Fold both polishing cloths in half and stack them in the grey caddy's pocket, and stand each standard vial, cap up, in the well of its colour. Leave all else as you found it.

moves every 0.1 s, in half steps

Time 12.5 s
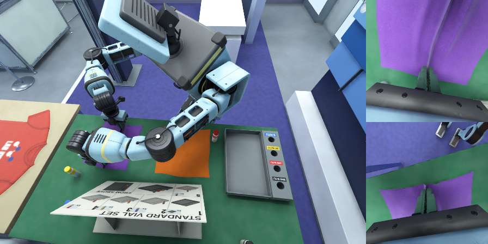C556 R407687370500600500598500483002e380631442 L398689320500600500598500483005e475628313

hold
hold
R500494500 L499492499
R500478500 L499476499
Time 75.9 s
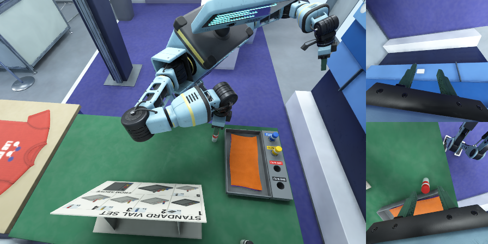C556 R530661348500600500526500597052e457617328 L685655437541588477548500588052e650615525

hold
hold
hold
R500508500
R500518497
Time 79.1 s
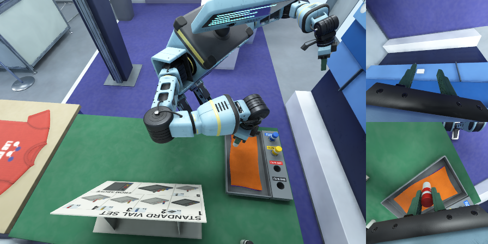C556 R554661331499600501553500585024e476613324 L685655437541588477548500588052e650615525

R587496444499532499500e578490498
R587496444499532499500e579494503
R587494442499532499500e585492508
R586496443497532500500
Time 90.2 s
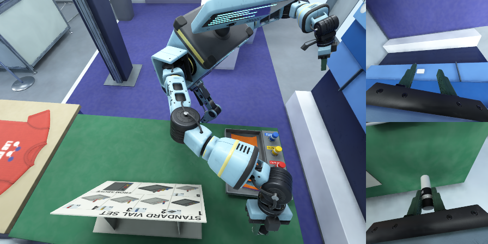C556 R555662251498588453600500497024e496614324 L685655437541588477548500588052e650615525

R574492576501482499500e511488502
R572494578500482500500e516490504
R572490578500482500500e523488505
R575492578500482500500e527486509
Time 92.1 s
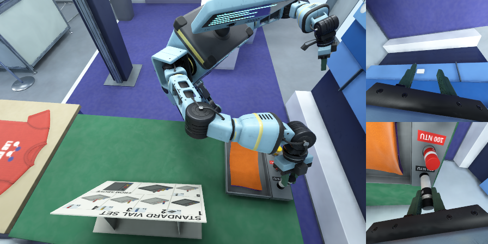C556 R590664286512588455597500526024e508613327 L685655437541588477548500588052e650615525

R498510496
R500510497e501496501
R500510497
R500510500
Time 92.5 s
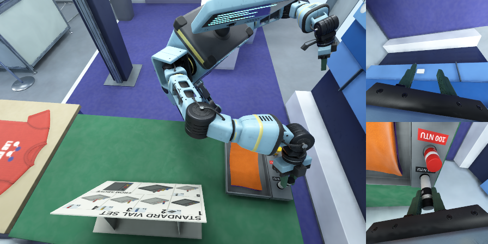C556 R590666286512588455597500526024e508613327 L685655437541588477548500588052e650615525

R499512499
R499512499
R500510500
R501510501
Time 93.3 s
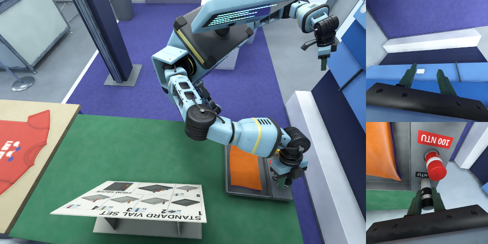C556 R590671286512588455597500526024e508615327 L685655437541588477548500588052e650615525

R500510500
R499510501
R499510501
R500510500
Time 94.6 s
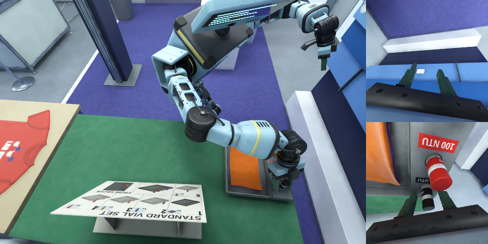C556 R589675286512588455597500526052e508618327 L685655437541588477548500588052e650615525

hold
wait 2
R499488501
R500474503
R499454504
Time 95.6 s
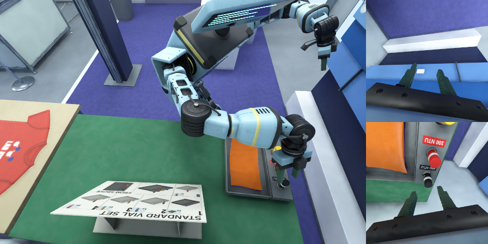C556 R586656290513588455597500526052e505609327 L685655437541588477548500588052e650615525

R471434528
R477450522
R485468513
R492486506
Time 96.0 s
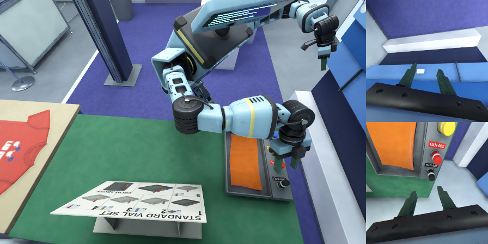C556 R582646294513588455597500526052e499604327 L685655437541588477548500588052e650615525

hold
hold
hold
hold
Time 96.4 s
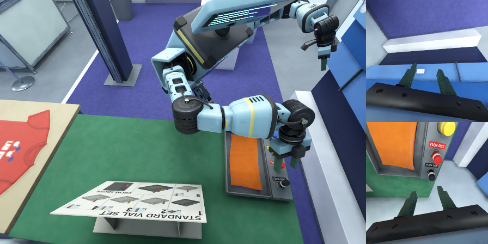C556 R582646294512588455597500526052e499604327 L685655437541588477548500588052e650615525

hold
hold
hold
hold
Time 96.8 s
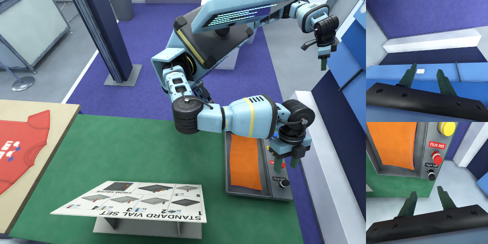C556 R582646294512588455597500526052e499604327 L685655437541588477548500588052e650615525

done
